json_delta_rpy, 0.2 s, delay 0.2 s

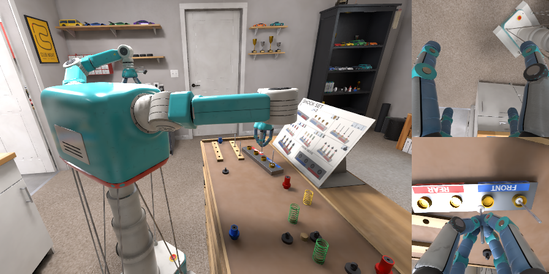R 447 -446 969, 0 0 -100, -100 -9 0, 0, tips 0 -4 123, 6 0 123, 0 8 123, -6 0 123. L 368 328 1179, -1 0 -100, 0 -100 0, 126, tips 0 73 123, 73 0 123, 0 -73 123, -73 0 123. Base. Camera -344 -677 1327, 77 52 -37, 55 -83 -4

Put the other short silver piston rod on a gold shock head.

{"right": {"position": {"x": -0.7, "y": -0.5, "z": -1.1}}}
